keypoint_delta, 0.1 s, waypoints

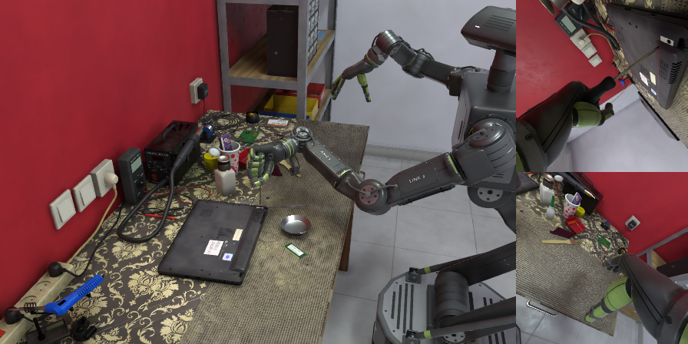R 312 661 1586, 0 100 0, -96 0 29, 96, tips 15 -12 123, 21 106 124, 4 106 125, -13 107 122, -28 104 102. L -25 713 1141, -19 7 -98, 98 -5 -19, 0, tips 34 -53 116, 21 -41 64, 5 -40 64, -9 -37 60, -23 -37 55. Camera 880, -1 52 86, 100 2 0

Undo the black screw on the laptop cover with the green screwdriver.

R500500500499501500499501500 L525500485370501557381502578t500505502i499497497m500500498r499498496l501498498
